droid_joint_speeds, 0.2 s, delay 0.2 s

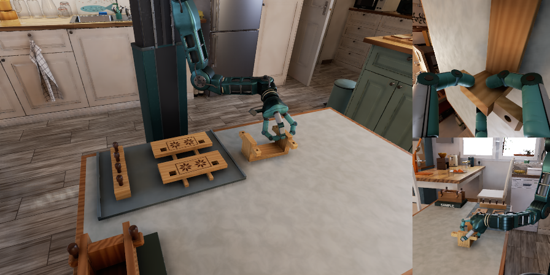R joints -34 8 89 -79 -73 -80, 554 93 51, 67 -23 -71, -42 66 -62, 26, tips 0 -21 135, 15 9 134, -22 13 137. Torso joints 649. Base. Camera 898 -567 534, -62 53 -57, 64 77 2

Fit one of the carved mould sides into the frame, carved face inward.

[0.00, 0.01, 0.01, 0.01, 0.00, -0.02, 0.64, 0.000, 0.000, 0.000, -0.005, -0.002, -0.002, 0.000, 0.000, 0.000, 0.000, 0.000, 0.000, 0.00]
